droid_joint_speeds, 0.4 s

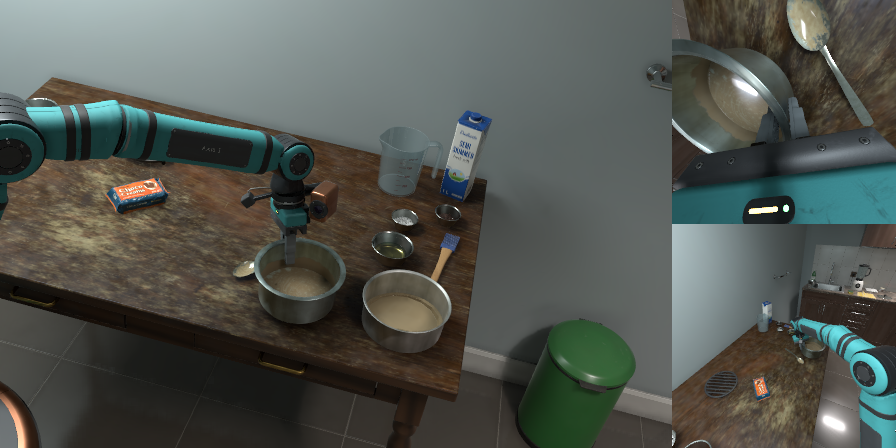R joints 4 21 88 -17 73 13, 841 -121 64, -6 -27 -96, 21 94 -28, 15. Camera 140 -1178 1172, 48 62 -62, 84 -52 13

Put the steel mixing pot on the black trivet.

[-0.01, -0.03, -0.10, 0.00, 0.13, -0.05, 1.00]
